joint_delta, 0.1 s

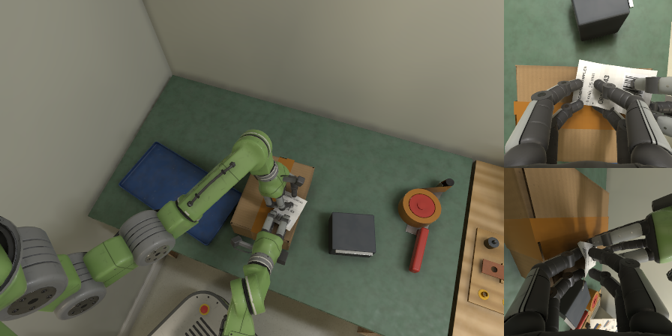R joints -28 -38 51 95 12 -57 20, 516 23 1000, 78 37 -50, 45 21 87, 6, tips 18 -14 146, 18 8 145, -18 8 145, -18 -13 145. L joints -8 -1 72 38 58 -120 77, 580 56 986, 15 -31 -94, -91 -41 -1, 15, tips 19 16 147, 18 -15 147, -18 -14 146, -18 15 147. Torso joints 762. Base. Camera 317 -157 1901, 26 34 -90, 71 -70 -6

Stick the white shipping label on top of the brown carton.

R501502500499501499499502t500500500i500501501m500501501r500499501 L502500491499499507493499t500500500i500500500m500491503r500501501 B500500500
